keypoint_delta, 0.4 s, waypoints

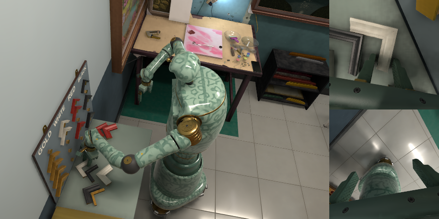R 27 1397 1377, 0 100 -1, 56 0 83, 110. L -276 1373 785, -20 96 -18, -66 0 75, 34. Base. Camera 1389, 9 74 67, 99 -12 0

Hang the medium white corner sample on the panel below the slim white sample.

L500500500523501475478501525
